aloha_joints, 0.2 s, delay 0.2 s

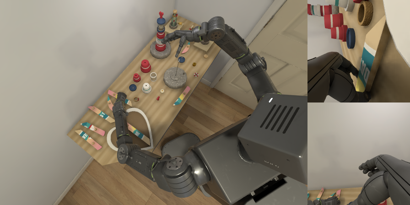R joints 67 33 -42 102 76 -63 60, 556 -16 1268, -12 77 -62, 97 21 7, 81, tips 13 -10 103, 18 89 104, 3 90 105, -11 90 102, -24 88 86. L joints 32 35 -40 61 57 -22 -66, 648 325 831, 55 37 -75, -56 83 0, 17, tips 12 -18 104, 13 -59 105, 6 -36 60, -8 -34 54, -18 -33 48. Torso joints 819. Base. Camera 167 244 1792, 32 -13 -94, -44 -90 -3
[0.557, 0.618, -0.701, 1.058, 0.993, -0.376, -1.157, 0.21, 0.012, -0.018, 0.104, 0.013, -0.059, 0.105, 0.006, -0.036, 0.060, -0.008, -0.034, 0.054, -0.018, -0.033, 0.048, 1.174, 0.582, -0.739, 1.787, 1.325, -1.107, 1.055, 1.00, 0.013, -0.010, 0.103, 0.018, 0.089, 0.104, 0.003, 0.090, 0.105, -0.011, 0.090, 0.102, -0.024, 0.088, 0.086, 0.819, 0.000, 0.000, 0.000]

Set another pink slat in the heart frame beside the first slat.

[0.526, 0.671, -0.648, 1.212, 0.876, -0.470, -1.020, 0.02, 0.014, -0.035, 0.100, 0.015, -0.044, 0.101, 0.006, -0.036, 0.057, -0.009, -0.034, 0.051, -0.017, -0.033, 0.047, 1.174, 0.583, -0.739, 1.789, 1.325, -1.108, 1.056, 1.00, 0.013, -0.010, 0.103, 0.018, 0.089, 0.104, 0.003, 0.090, 0.105, -0.011, 0.090, 0.102, -0.024, 0.088, 0.086, 0.819, 0.000, 0.000, 0.000]
